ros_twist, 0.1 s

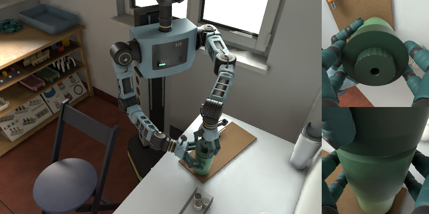R 561 -41 100, 65 74 -18, 75 -66 0, 75, tips 19 -45 131, 19 46 131, -19 46 131, -19 -45 131. L 564 -40 175, 0 0 -100, 100 6 0, 73, tips 19 44 132, 19 -45 132, -19 -45 132, -19 44 132. Base. Camera 1160 -525 1066, -68 31 -67, 41 91 1

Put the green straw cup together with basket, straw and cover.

right_twist: {linear: {x: 0.000, y: 0.000, z: 0.000}, angular: {x: 0.00, y: 0.00, z: 0.00}}
right_gripper: {position: 0.060}
right_thumb: {thumb_x: 0.000, thumb_y: 0.000, thumb_z: 0.000}
right_index: {index_x: 0.000, index_y: 0.000, index_z: 0.000}
right_middle: {middle_x: 0.000, middle_y: 0.000, middle_z: 0.000}
right_ring: {ring_x: 0.000, ring_y: 0.000, ring_z: 0.000}
left_twist: {linear: {x: 0.000, y: 0.000, z: 0.000}, angular: {x: 0.00, y: 0.00, z: 0.00}}
left_gripper: {position: 0.056}
left_thumb: {thumb_x: 0.000, thumb_y: -0.218, thumb_z: -0.040}
left_index: {index_x: 0.000, index_y: 0.366, index_z: -0.095}
left_middle: {middle_x: 0.000, middle_y: 0.365, middle_z: -0.095}
left_ring: {ring_x: 0.000, ring_y: -0.324, ring_z: -0.090}
cmd_vel: {linear: {x: 0.000, y: 0.000}, angular: {z: 0.00}}
